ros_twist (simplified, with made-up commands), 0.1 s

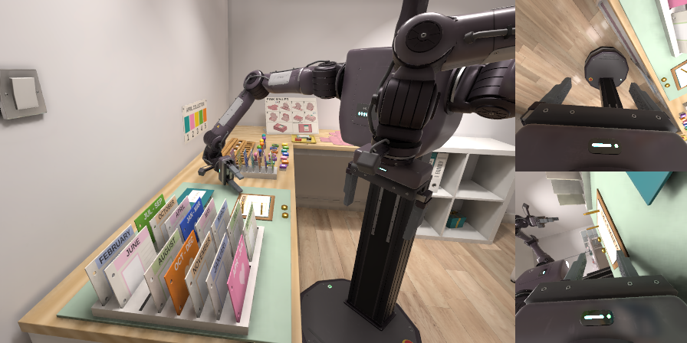R 312 -401 59, 0 96 -26, -12 -26 -96, 56. L 397 161 222, -15 -10 -98, -1 -99 10, 110. Base. Camera 839 348 465, -59 -72 -36, -78 63 3

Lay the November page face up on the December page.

right_twist: {linear: {x: 0.126, y: 0.139, z: 0.097}, angular: {x: -0.30, y: -0.43, z: 0.06}}
right_gripper: {position: 0.020}
left_twist: {linear: {x: 0.000, y: 0.000, z: 0.000}, angular: {x: 0.00, y: 0.00, z: 0.00}}
left_gripper: {position: 0.110}
cmd_vel: {linear: {x: 0.000, y: 0.000}, angular: {z: 0.00}}
